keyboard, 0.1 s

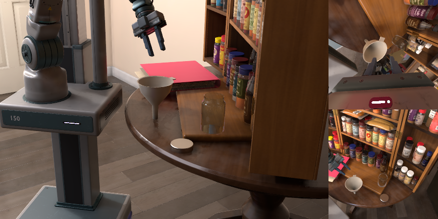R -23 349 1411, 29 77 -56, 80 -52 -30, 38. Camera 554, 0 37 93, 100 -1 0

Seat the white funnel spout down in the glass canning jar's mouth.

> a6 f4 w1 i4 e2 l1
